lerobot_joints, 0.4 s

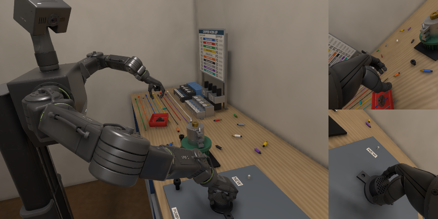R joints 85 57 -121 98 36 -37 77, 543 -292 36, -1 0 -100, 100 1 -1, 51, tips 13 8 104, 20 71 105, 5 71 105, -8 34 54, -18 33 49. L joints 109 78 -110 133 60 -67 63, 452 272 240, 0 0 -100, -100 0 0, 32, tips 12 -17 104, 20 -61 105, 5 -62 105, -8 -34 56, -18 -33 50. Torso joints 831. Base. Camera 285 -818 604, 17 91 -37, 97 -22 -9
{"right_j1.pos": 85.3, "right_j2.pos": 56.9, "right_j3.pos": -121.2, "right_j4.pos": 98.5, "right_j5.pos": 36.2, "right_j6.pos": -36.7, "right_j7.pos": 76.9, "right_grip.pos": 63, "right_thumb_x.pos": 12.6, "right_thumb_y.pos": 7.8, "right_thumb_z.pos": 104.4, "right_index_x.pos": 20.0, "right_index_y.pos": 71.4, "right_index_z.pos": 105.5, "right_middle_x.pos": 5.2, "right_middle_y.pos": 71.4, "right_middle_z.pos": 105.3, "right_ring_x.pos": -8.4, "right_ring_y.pos": 34.2, "right_ring_z.pos": 54.3, "right_little_x.pos": -17.8, "right_little_y.pos": 32.7, "right_little_z.pos": 49.2, "left_j1.pos": 109.4, "left_j2.pos": 77.7, "left_j3.pos": -109.6, "left_j4.pos": 133.1, "left_j5.pos": 60.2, "left_j6.pos": -67.0, "left_j7.pos": 62.5, "left_grip.pos": 39, "left_thumb_x.pos": 12.4, "left_thumb_y.pos": -17.2, "left_thumb_z.pos": 104.5, "left_index_x.pos": 20.2, "left_index_y.pos": -61.4, "left_index_z.pos": 105.0, "left_middle_x.pos": 4.8, "left_middle_y.pos": -61.7, "left_middle_z.pos": 105.4, "left_ring_x.pos": -8.3, "left_ring_y.pos": -33.8, "left_ring_z.pos": 55.5, "left_little_x.pos": -17.6, "left_little_y.pos": -32.9, "left_little_z.pos": 49.6, "t1.pos": 831.2, "forward.pos": 0.0, "left.pos": 0.0, "turn_left.pos": 0.0}

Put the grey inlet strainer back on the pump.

{"right_j1.pos": 86.0, "right_j2.pos": 57.0, "right_j3.pos": -121.2, "right_j4.pos": 98.8, "right_j5.pos": 36.9, "right_j6.pos": -37.0, "right_j7.pos": 76.4, "right_grip.pos": 43, "right_thumb_x.pos": 13.6, "right_thumb_y.pos": 23.8, "right_thumb_z.pos": 102.4, "right_index_x.pos": 19.0, "right_index_y.pos": 63.4, "right_index_z.pos": 104.5, "right_middle_x.pos": 5.2, "right_middle_y.pos": 62.4, "right_middle_z.pos": 103.3, "right_ring_x.pos": -8.3, "right_ring_y.pos": 34.1, "right_ring_z.pos": 49.9, "right_little_x.pos": -17.0, "right_little_y.pos": 32.7, "right_little_z.pos": 45.9, "left_j1.pos": 109.4, "left_j2.pos": 77.7, "left_j3.pos": -109.5, "left_j4.pos": 133.0, "left_j5.pos": 60.2, "left_j6.pos": -67.0, "left_j7.pos": 62.5, "left_grip.pos": 39, "left_thumb_x.pos": 12.5, "left_thumb_y.pos": -17.1, "left_thumb_z.pos": 104.5, "left_index_x.pos": 20.2, "left_index_y.pos": -60.5, "left_index_z.pos": 105.0, "left_middle_x.pos": 4.8, "left_middle_y.pos": -62.4, "left_middle_z.pos": 105.4, "left_ring_x.pos": -8.4, "left_ring_y.pos": -33.8, "left_ring_z.pos": 55.5, "left_little_x.pos": -18.1, "left_little_y.pos": -32.9, "left_little_z.pos": 49.2, "t1.pos": 831.2, "forward.pos": 0.1, "left.pos": 0.2, "turn_left.pos": 0.0}
